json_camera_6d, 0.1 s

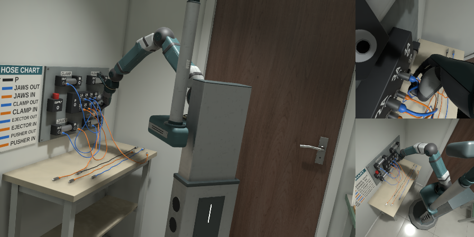R -460 -48 1951, -73 66 -18, 22 47 85, 0, tips 17 37 106, 18 56 109, 7 45 63. Base. Camera 602, 15 -97 -18
{"arm": {"position": [-0.460, -0.048, 1.951], "rotation": [-0.648, -0.582, 0.492, 0.223, 0.473, 0.853], "gripper": 0.000, "thumb": [0.017, 0.037, 0.106], "index": [0.018, 0.056, 0.109], "middle": [0.007, 0.045, 0.063]}, "base": [0.000, 0.000, 0.000]}

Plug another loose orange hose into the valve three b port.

{"arm": {"position": [-0.457, -0.047, 1.950], "rotation": [-0.651, -0.580, 0.490, 0.223, 0.470, 0.854], "gripper": 0.000, "thumb": [0.019, 0.049, 0.099], "index": [0.021, 0.042, 0.100], "middle": [0.007, 0.045, 0.063]}, "base": [0.000, 0.000, 0.000]}
